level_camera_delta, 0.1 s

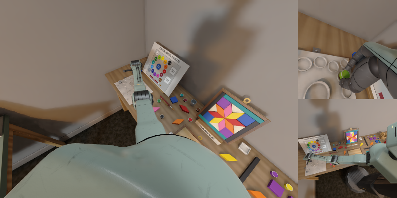R -126 730 771, 0 100 0, -9 0 100, 13, tips 20 34 149, 21 77 150, 9 54 76, -13 51 67. Base. Camera 765, 0 82 57, 100 0 0

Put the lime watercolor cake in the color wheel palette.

R499504500500500500487t500501500i500499500m500500500r500500500 B500500500
